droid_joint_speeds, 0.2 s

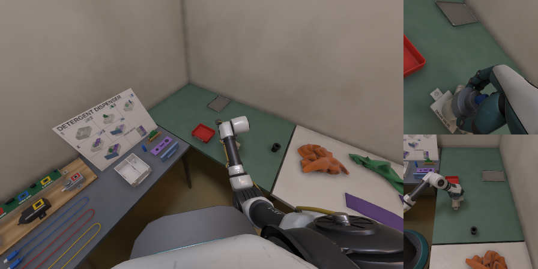R joints 20 2 87 -14 -74 26, 547 -287 93, 0 1 -100, 90 -44 -1, 47, tips 16 15 125, 24 77 125, 5 77 125, -10 42 56, -22 42 51. Torso joints 421. Base. Camera 69 -16 719, 63 -11 -77, -17 -98 0

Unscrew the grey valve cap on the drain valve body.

[0.01, 0.56, 0.16, 1.78, -0.02, -1.95, 0.66, 0.000, 0.000, 0.000, 0.000, 0.000, 0.000, 0.000, 0.000, 0.000, 0.002, 0.008, -0.004, 0.000, 0.000, 0.000, 0.000, 0.000, 0.000, 0.00]
